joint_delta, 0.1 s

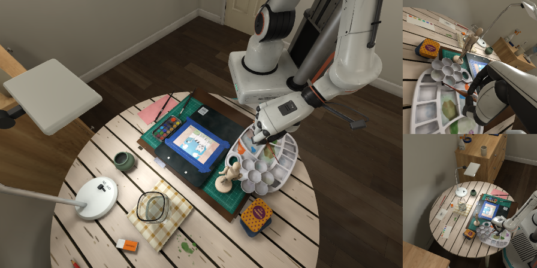R joints -96 6 134 -67 61 107, 150 405 78, 1 -2 -100, 99 15 1, 0, tips 24 51 155, 26 77 157, 9 63 91, -15 60 81, -31 58 74. Torso joints 429. Camera 402 651 596, -5 -50 -86, -99 10 0

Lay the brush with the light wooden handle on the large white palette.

R475544486493476546500t501505498i500495497m500500501r500500500l501500500
